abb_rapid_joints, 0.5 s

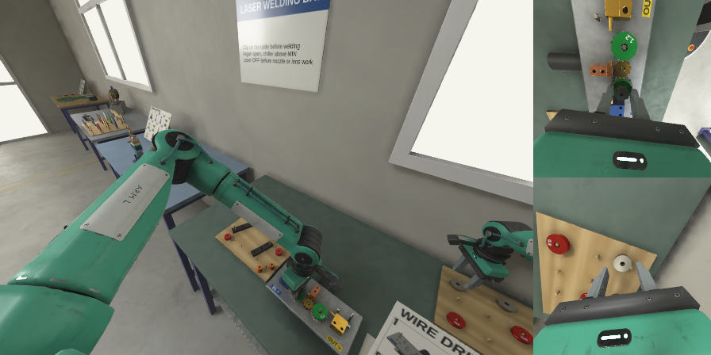R joints 91 55 -119 70 -79 64 -80, 650 -513 65, 0 1 -100, 100 5 0, 51. L joints 99 14 -122 111 88 -59 150, 454 7 90, 0 0 -100, -82 57 0, 31. Torso joints 738. Base. Camera 142 21 689, 81 22 -55, 26 -96 0
T_ROB_R: MoveAbsJ [91.4,54.8,-119.1,70.2,-78.7,63.9,-80.1], vmax, fine, tool0;
T_ROB_R: g_MoveTo 51.2;
T_ROB_L: MoveAbsJ [99.1,13.6,-121.7,110.9,88.0,-59.3,150.4], vmax, fine, tool0;
T_ROB_L: g_MoveTo 31.4;
Set_torso [738.0];
Set_base [0.0,0.0,0.0];

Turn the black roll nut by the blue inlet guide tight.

T_ROB_R: MoveAbsJ [91.5,54.9,-119.1,70.3,-78.7,63.9,-80.0], vmax, fine, tool0;
T_ROB_L: MoveAbsJ [99.1,13.9,-121.6,111.1,87.7,-59.0,150.7], vmax, fine, tool0;
T_ROB_L: g_MoveTo 13.4;
Set_base [0.0,0.2,0.0];
